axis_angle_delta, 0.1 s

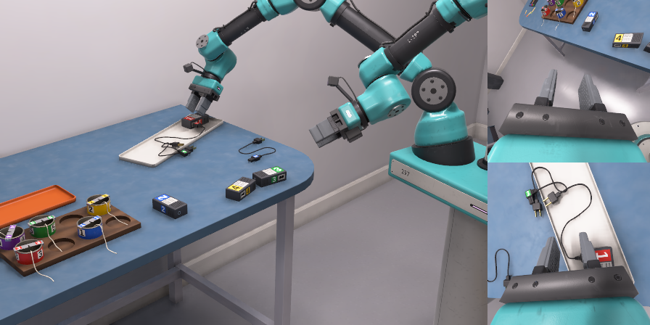R 541 -734 92, 64 19 -74, 27 -96 -1, 36. L 598 -46 242, 77 -40 -49, -63 -53 -57, 39. Camera 1596 1137 875, -50 -76 -41, -83 55 0

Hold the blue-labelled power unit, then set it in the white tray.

right position: 3.3 3.8 0.0; rotation: -0.38 0.93 0.00 1.6
left position: 0.0 0.0 0.0
